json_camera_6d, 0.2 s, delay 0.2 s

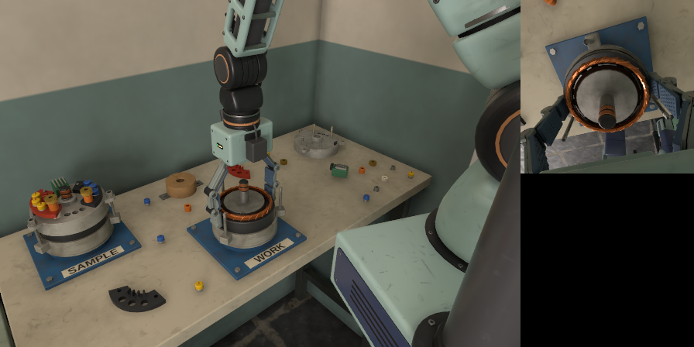R -31 68 748, 0 86 52, 77 -33 54, 119. Base. Camera 513, 0 -86 -52
{"arm": {"position": [-0.031, 0.068, 0.748], "rotation": [-0.633, -0.400, 0.663, 0.774, -0.329, 0.541], "gripper": 0.119}, "base": [0.000, 0.000, 0.000]}

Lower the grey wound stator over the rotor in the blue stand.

{"arm": {"position": [-0.031, 0.068, 0.748], "rotation": [-0.633, -0.401, 0.662, 0.774, -0.330, 0.541], "gripper": 0.138}, "base": [0.000, 0.000, 0.000]}
